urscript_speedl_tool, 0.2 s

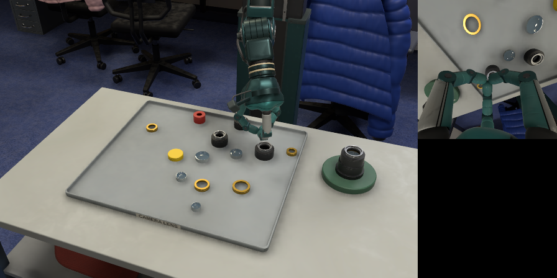R 114 653 885, 0 100 0, -18 0 98, 4, tips 0 -11 137, 10 6 136, -7 4 137. Base. Camera 755, -1 60 80, 100 1 0

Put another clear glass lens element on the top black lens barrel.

speedl(in_tool([0.000, 0.000, 0.000, 0.00, 0.00, 0.00]), a=5)
rq_move(255)
set_thumb([0.000, 0.016, 0.000])
set_index([-0.011, -0.006, 0.000])
set_middle([0.011, -0.004, 0.000])
set_base([0.000, 0.000, 0.00])
